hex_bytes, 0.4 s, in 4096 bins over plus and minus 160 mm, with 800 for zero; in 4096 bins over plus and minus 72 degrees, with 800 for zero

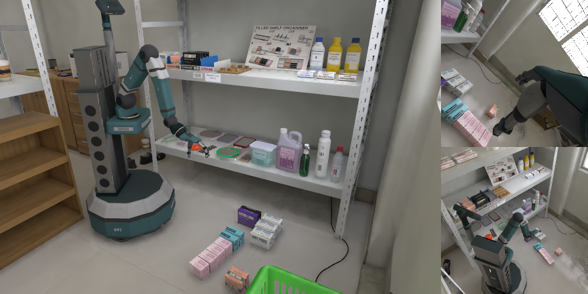R -128 671 1425, 21 96 -18, 84 -27 -48, 96, tips 15 -15 121, 21 109 122, 4 110 124. Base. Camera 1253, 0 40 92, 100 1 0

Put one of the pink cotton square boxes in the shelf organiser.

63880FDF78CA8128A2000800800800800800800800800800800800800
